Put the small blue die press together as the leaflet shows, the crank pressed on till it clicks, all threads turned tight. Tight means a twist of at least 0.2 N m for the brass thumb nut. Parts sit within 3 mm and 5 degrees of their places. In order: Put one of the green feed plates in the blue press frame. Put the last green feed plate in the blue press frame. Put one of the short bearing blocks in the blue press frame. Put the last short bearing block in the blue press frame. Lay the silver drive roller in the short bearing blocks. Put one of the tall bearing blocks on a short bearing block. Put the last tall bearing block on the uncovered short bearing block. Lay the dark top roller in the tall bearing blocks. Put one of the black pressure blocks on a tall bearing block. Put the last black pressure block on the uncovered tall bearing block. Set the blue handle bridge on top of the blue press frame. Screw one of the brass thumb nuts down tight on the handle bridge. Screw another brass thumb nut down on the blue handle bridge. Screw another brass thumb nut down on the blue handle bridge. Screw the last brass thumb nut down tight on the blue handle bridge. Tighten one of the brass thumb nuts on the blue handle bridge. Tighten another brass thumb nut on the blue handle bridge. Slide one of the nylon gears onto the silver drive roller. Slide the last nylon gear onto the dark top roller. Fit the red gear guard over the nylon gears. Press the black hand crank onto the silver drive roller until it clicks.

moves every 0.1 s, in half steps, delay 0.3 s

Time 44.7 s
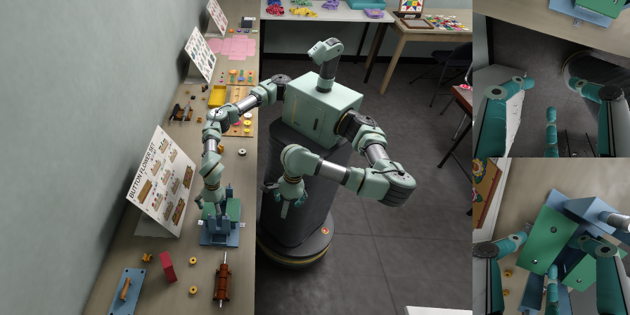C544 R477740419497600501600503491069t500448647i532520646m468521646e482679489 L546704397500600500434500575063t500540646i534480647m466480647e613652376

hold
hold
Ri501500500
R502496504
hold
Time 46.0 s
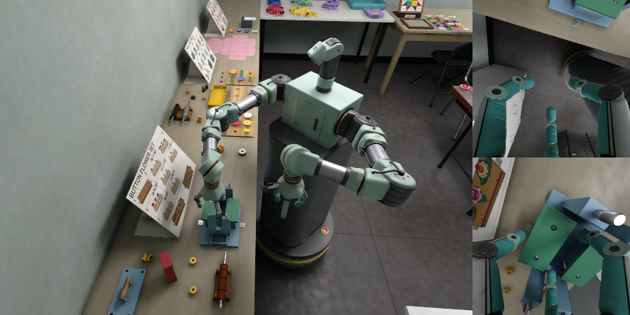C544 R477735419497600501600503491091t500446647i547527647m454527647e482674490 L546704397500600500434500575063t500540646i534480647m466480647e613652376

R488416585
R483450612500502497500
R481488629
R480508633
R480522633501502498500
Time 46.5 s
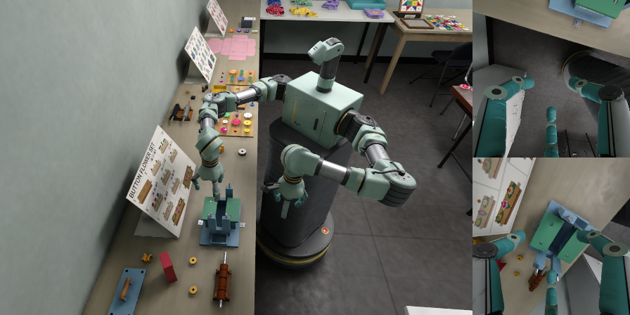C544 R476712429497600501600503491092t500446647i547527647m454527647e475662502 L546704397500600500434500575063t500540646i534480647m466480647e613652376

R480524633
R480524633
R481524632501502498500
R481524632
R481524632501502498500
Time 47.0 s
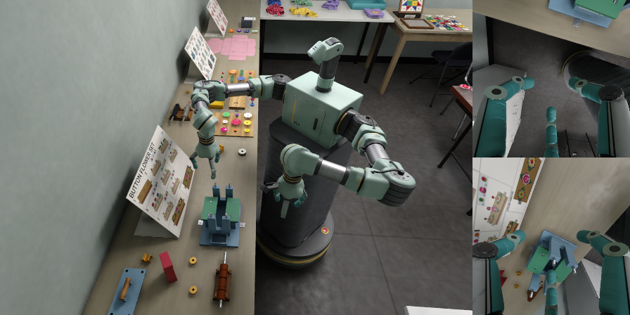C544 R471714455498600500599502489092t500446647i547527647m454527647e465665524 L546704397500600500434500575063t500540646i534480647m466480647e613652376

R480522631
R480524631500502500500
R481524632
R481524632501502498500
R483522630501502498500
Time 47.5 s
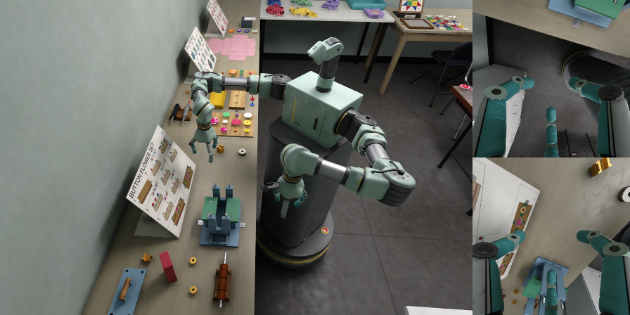C544 R466720484498600500599502488092t500446647i547527647m454527647e463669554 L546704397500600500434500575063t500540646i534480647m466480647e613652376

R481524629
R481524629
R481524629500502500500
R483522630
R483522630500502500500
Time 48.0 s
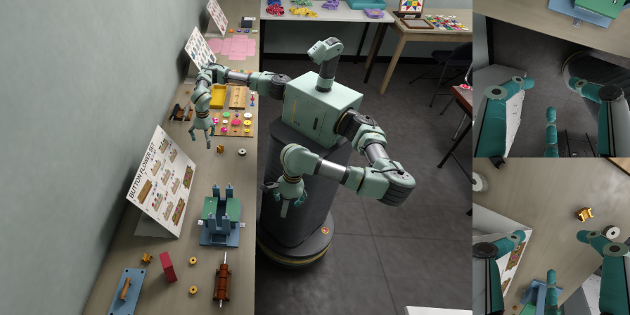C544 R461726516499600500599501486092t500446647i547527647m454527647e472672588 L546704397500600500434500575063t500540646i534480647m466480647e613652376

R481522632
R481524629501502498500
R481522629
R481522629500502500500
R483522630500502500500
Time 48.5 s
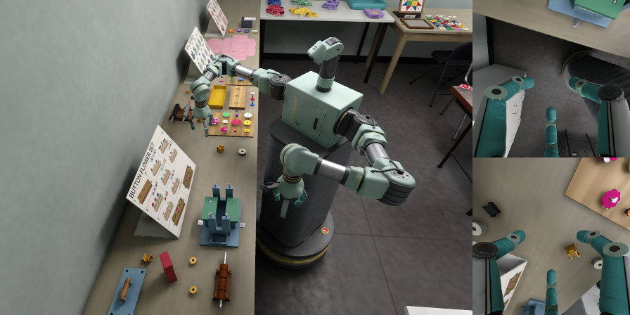C544 R456732545499600500599501485092t500446647i547527647m454527647e489672611 L546704397500600500434500575063t500540646i534480647m466480647e613652376

R483522630
R483522630e552496537
R482524627502502501500
R483528618
R486532602500502500500
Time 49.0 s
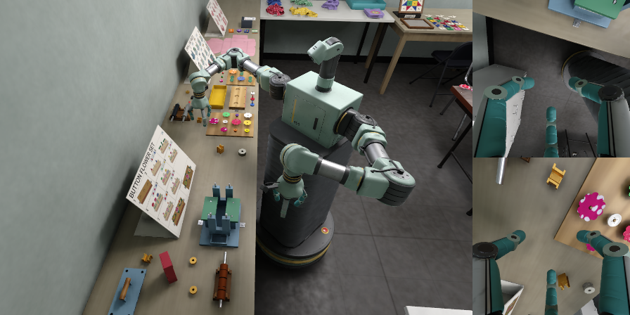C544 R451738574500600500599500484092t500446647i547527647m454527647e504670623 L546704397500600500434500575063t500540646i534480647m466480647e613652376

R492532567
R497530531
R499520507
hold
hold
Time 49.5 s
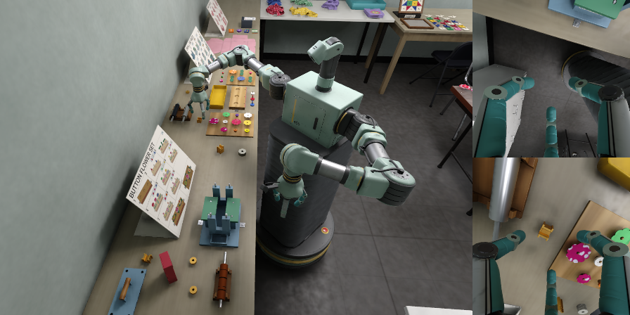C544 R447745597501600499599499483092t500446647i547527647m454527647e509670626 L546704397500600500434500575063t500540646i534480647m466480647e613652376

hold
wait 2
R504496498
R504496495
hold
hold
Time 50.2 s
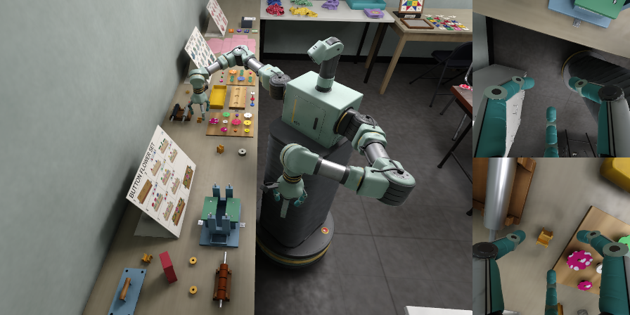C544 R447747597500600500599499483092t500446647i547527647m454527647e509670626 L546704397500600500434500575063t500540646i534480647m466480647e613652376

hold
Rt500507500i493496500m506496500
Rt500512500i495497501m505497501
Ri497498502m503498502
Rt500507500i497498502m503498502
Ri496498501m503498501
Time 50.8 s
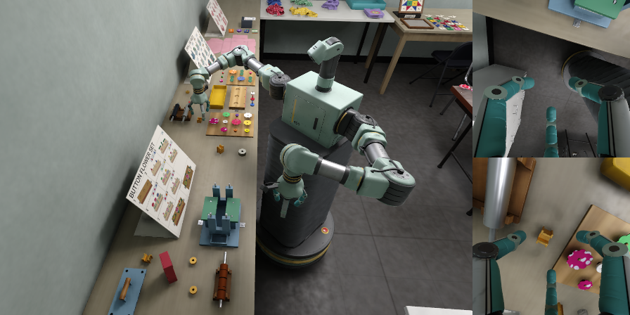C544 R447747596500600500599499483082t500451647i543525647m457525647e509670626 L546704397500600500434500575063t500540646i534480647m466480647e613652376

Ri495497501m505497501
Ri495497500m505497500
Ri495497500m505497500
Ri494497500m505497500
Ri495497500m505497500
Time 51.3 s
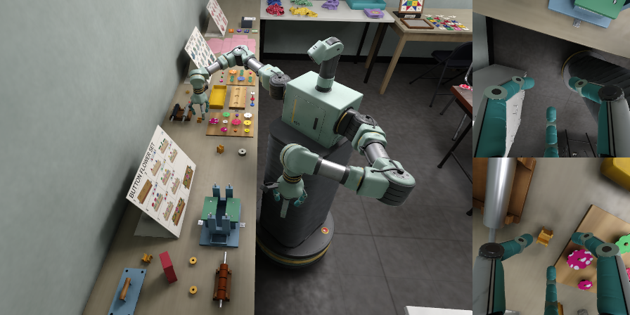C544 R447747596500600500599499483070t500458647i538522649m462522649e509670626 L546704397500600500434500575063t500540646i534480647m466480647e613652376

Ri495497500m505497500
Ri495497500m505497500
Ri495497500m505497500
R503500500i495497500m505497500
R503516500502494501500i495497500m505497500
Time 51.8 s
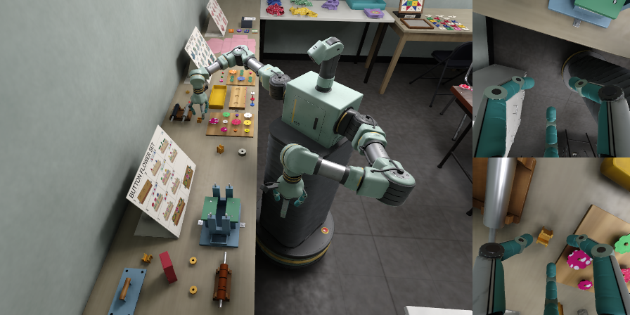C544 R447747596500600500599499483059t500458647i531518649m469518649e509670626 L546704397500600500434500575063t500540646i534480647m466480647e613652376

R501536498502488501500i495497500m505497500
R501548498i495497499m505497499
R501548498i494497499m505497499
R503536500i494497499m505497499
R503522500i495497499m505497499
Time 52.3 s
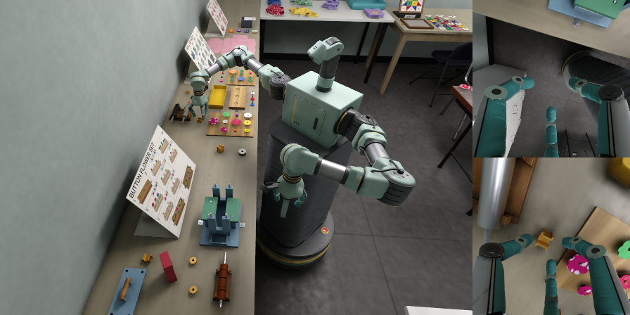C544 R447753596500600500599500488048t500458647i524514649m476514649e507670625 L546704397500600500434500575063t500540646i534480647m466480647e613652376

R503510500i495497498m505497499
Ri496498499m505497499
hold
hold
hold
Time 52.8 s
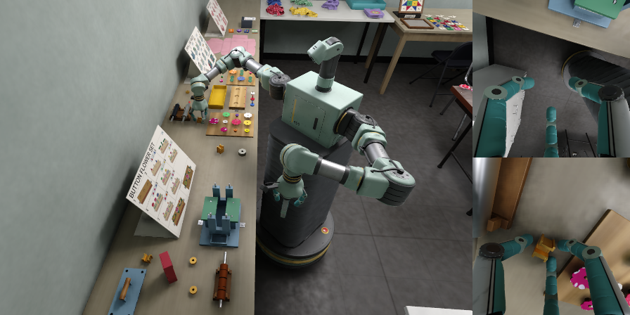C544 R447759596500600500599500488037t500458647i516509647m483510647e505671624 L546704397500600500434500575063t500540646i534480647m466480647e613652376

Rt500505500i496498500m503498500
Rt500506500i496497500m504497500
Ri496497500m504497500
Rt500506500i495497500m505497500
Rt500506500i495497500m505498500
Rt500506500i495497500m505498500
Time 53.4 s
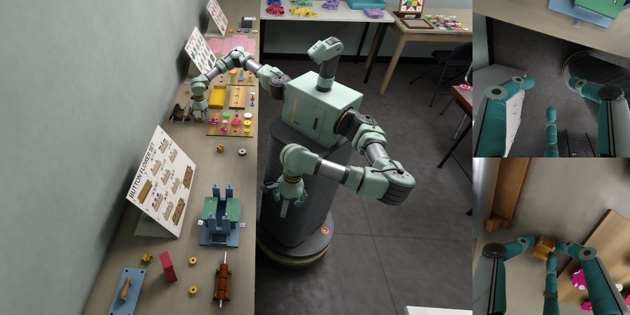C544 R447759596500600500599500488026t500463647i512507647m488507647e505671624 L546704397500600500434500575063t500540646i534480647m466480647e613652376

Rt500501500i495497500m505497500
Rt500503499i498499499m501499499
Rt500507498i494496496m506496496
Rt500512496i489493492m510493492
Rt500514495i486491490m513491491
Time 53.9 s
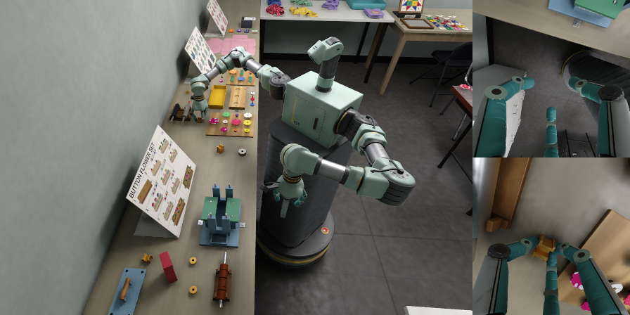C544 R447759596500600500599500488017t500467647i507505648m493505648e505671624 L546704397500600500434500575063t500540646i534480647m466480647e613652376

Ri487491491m512492492
hold
hold
R504472495499498502500t500521492i479486483m521487484e506504505
R507452485500494503500t500531485i469480470m531481471
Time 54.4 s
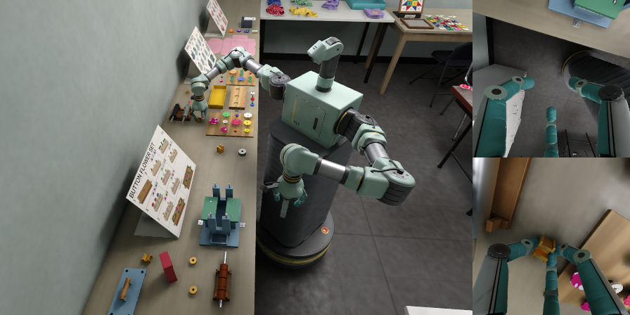C544 R447759596500600500599500488014t500469647i506504646m494504646e505671624 L546704397500600500434500575063t500540646i534480647m466480647e613652376

R516442451500484503500t500533483i467479466m533480467
R525450413500474503500i466480466
R530460386500466503500
R533464376500462503500
R535466374499462504500
R535466374499462504500t500531484
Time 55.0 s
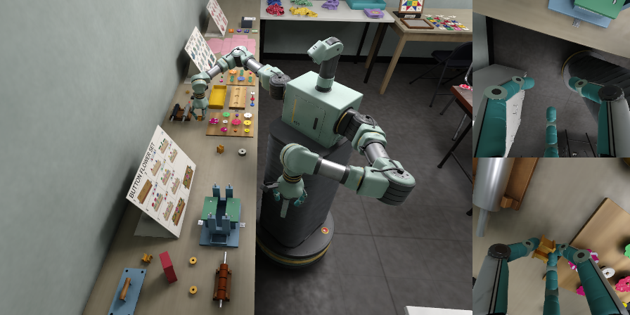C544 R450750586498600500600502499012t500471646i505504646m495504645e506670624 L546704397500600500434500575063t500540646i534480647m466480647e613652376

R535466374499462504500
R535466374499462504500
R535466374497462503500
R535466374497462503500
R535466374497462503500
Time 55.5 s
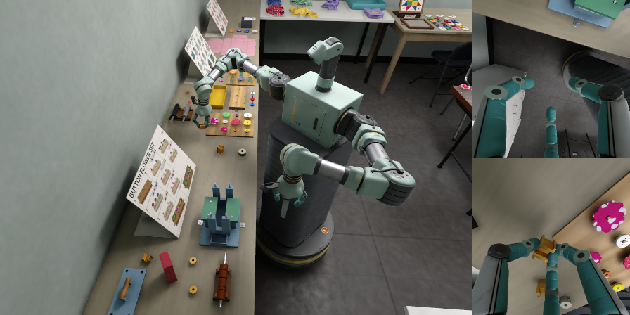C544 R457743558495600499596505528012t500471646i505504646m495504645e495672616 L546704397500600500434500575063t500540646i534480647m466480647e613652376

R535466374497462503500e423506412
R535466374497462503500e425502401
R535466374497462503500e427494395
R535466374496462505500
R536466375496462505500
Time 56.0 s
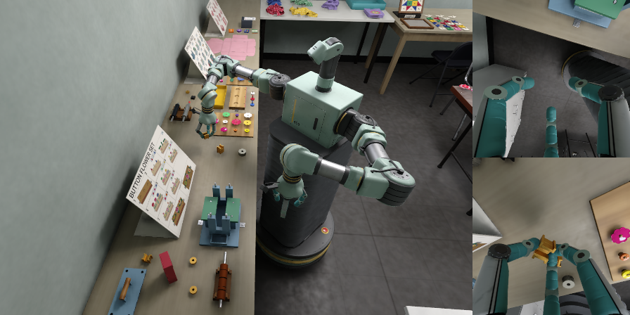C544 R464737530494600496583508555012t500471646i505504646m495504645e479674599 L546704397500600500434500575063t500540646i534480647m466480647e613651376

R535466374496462502500
R535466374496462502500
R533466376496462502500
R533466376495462503500
R535466377496462502500
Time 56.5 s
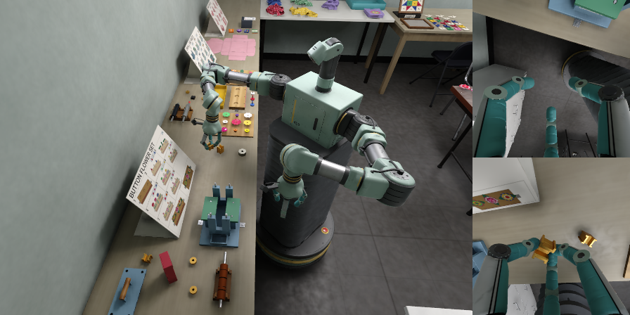C544 R471730501493599492563511577012t500471646i505504646m495504645e466672573 L546704397500600500434500575063t500540646i534480647m466480647e613652376

R535466374496462502500
R535466374496462502500
R533468376495462503500
R533466376493462502500
R532470380494462500500
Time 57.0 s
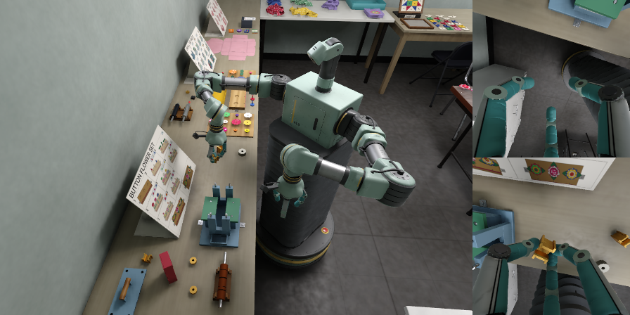C544 R479723473495599488538514591012t500471646i505504646m495504645e462668545 L546704397500600500434500575063t500540646i534480647m466480647e613652376

R529486396494468500500
R522506419496474502500
R514524454
R507528480
R501520498
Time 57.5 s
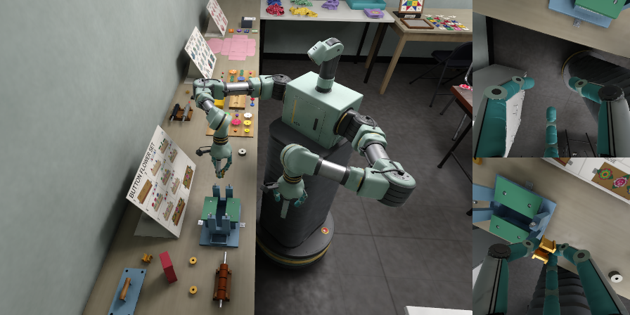C544 R486718446498599483511517598012t500471646i505504646m495504645e466665522 L546704397500600500434500575063t500540646i534480647m466480647e613652376

hold
hold
hold
hold
hold
